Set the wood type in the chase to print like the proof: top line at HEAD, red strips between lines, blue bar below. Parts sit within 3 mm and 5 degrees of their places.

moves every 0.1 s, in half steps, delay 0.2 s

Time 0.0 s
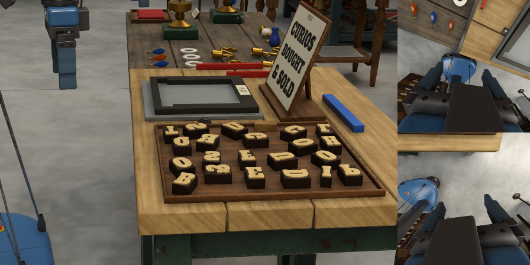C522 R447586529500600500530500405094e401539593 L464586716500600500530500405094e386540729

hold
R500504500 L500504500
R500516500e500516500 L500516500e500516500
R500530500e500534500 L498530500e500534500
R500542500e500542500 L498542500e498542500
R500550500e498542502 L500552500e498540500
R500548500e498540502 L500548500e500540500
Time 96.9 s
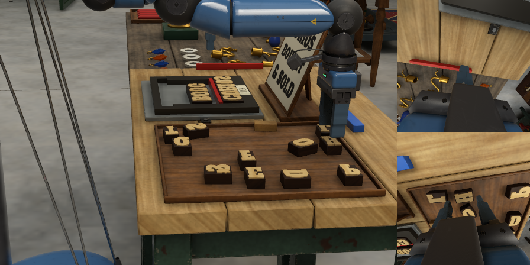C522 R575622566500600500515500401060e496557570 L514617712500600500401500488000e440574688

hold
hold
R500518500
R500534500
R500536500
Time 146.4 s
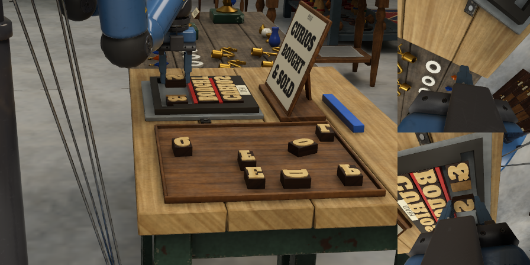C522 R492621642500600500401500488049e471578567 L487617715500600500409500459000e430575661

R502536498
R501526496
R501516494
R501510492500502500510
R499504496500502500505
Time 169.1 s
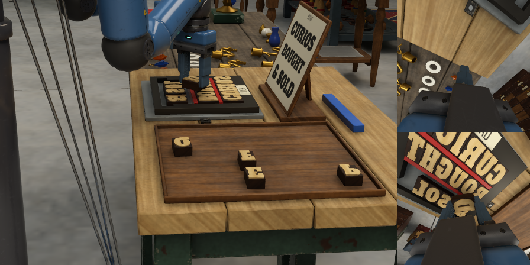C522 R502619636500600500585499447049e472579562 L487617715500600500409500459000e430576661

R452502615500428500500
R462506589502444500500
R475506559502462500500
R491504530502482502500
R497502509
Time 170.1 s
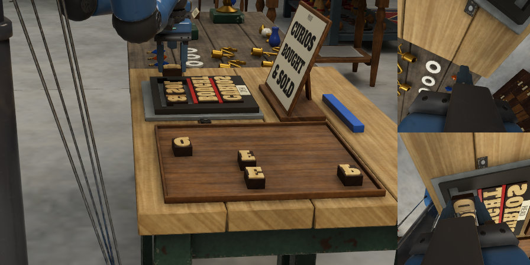C522 R489621666500600500599500512049e474571589 L487617715500600500409500459000e430575661

R502524498
R501520494
R500508490
R501508494
R499516496
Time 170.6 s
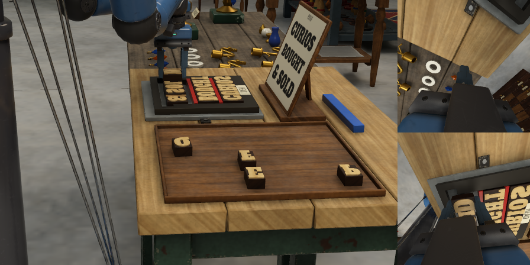C522 R489625666500600500599500511049e474572588 L487617715500600500409500459000e430576661

R500522498
R500522498
R500512498
hold
hold
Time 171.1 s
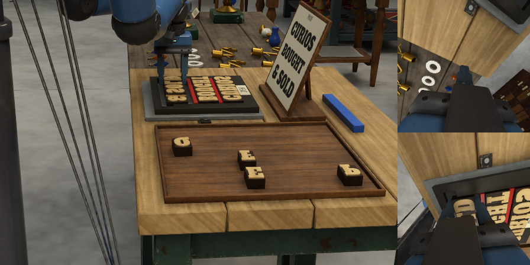C522 R489629666500600500599500512049e474572587 L487617715500600500409500459000e430576661

R500500498500500500510
R500500498500500500505
hold
hold
hold
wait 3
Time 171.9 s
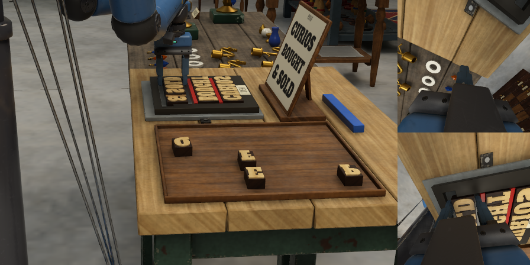C522 R489629665500600500599500512054e474572587 L487617715500600500409500459000e430576661

hold
R500474500
R501450496
R508452474
R520468450500500500497
R536482421
R548492399
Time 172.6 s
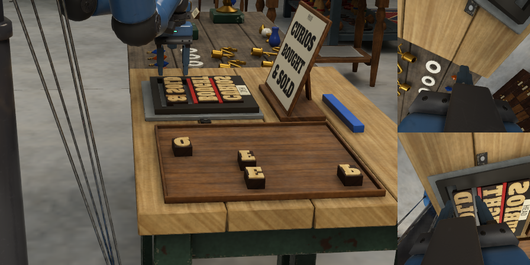C522 R490621663500600500599500512054e474573585 L487617715500600500409500459000e430575661

R555498390
R559500391
R562500395
R564502396498500498497
R568502398
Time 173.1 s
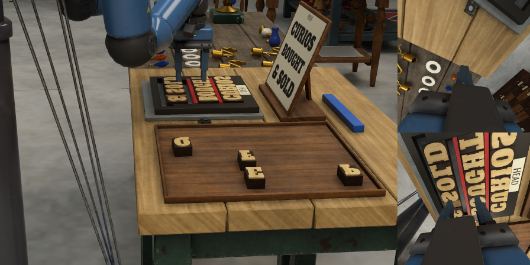C522 R504619637500600501599500512051e473578565 L487617715500600500409500459000e430575661

R573500401
R578500404
R582502408
R587502413
R594500420498498500496
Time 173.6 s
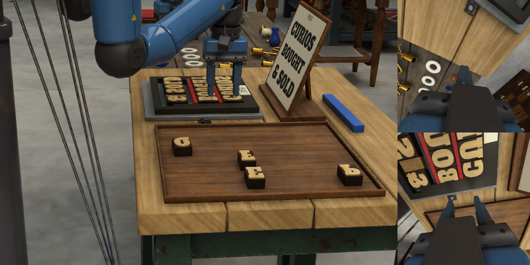C522 R523618609500600501599500512048e469580554 L487617715500600500409500459000e430575661

R600500427
R605502434498500498494
R613500449
R618500465500500498497
R621500484
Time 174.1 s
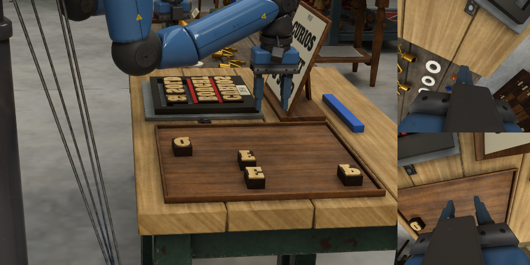C522 R549619588499600501599501512044e479579556 L487617715500600500409500459000e430576661

R621500507
R612500528
R598502543
R581510552500500498497
R565518552
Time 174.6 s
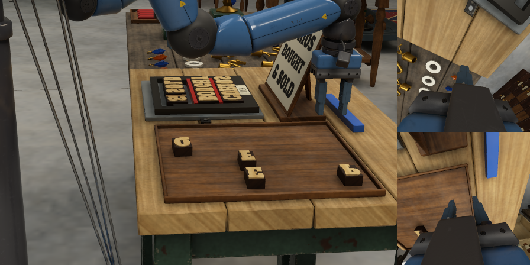C522 R581619586499600501599501512041e505570563 L487617715500600500409500459000e430576661

R548522545
R532520535
R517514519
R505506507
R500502502
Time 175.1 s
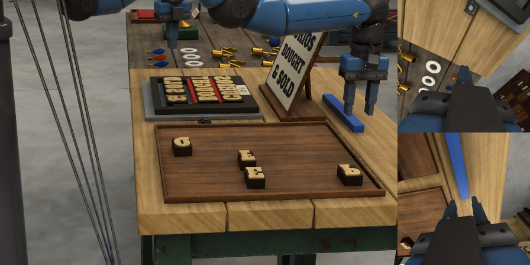C522 R597624599499600500599501512038e522557571 L487617715500600500409500459000e430576661

hold
hold
R497516507500498500500
R494532511
R495530507
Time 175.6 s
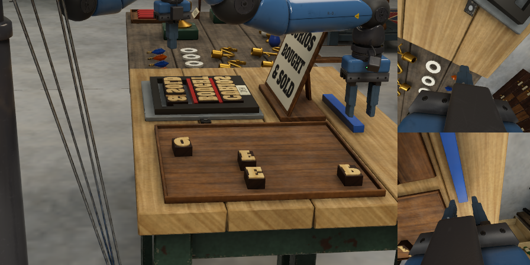C522 R598625599500600500599500512038e523557572 L487617715500600500409500459000e430575661

R498518502
R500508500
R500504500
hold
hold
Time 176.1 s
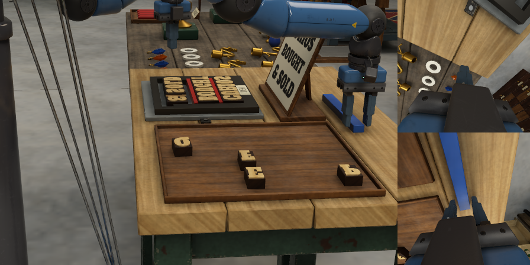C522 R597631601500600500599500513038e524556573 L487617715500600500409500459000e430575661

R500498500500500500462
hold
hold
hold
hold
hold
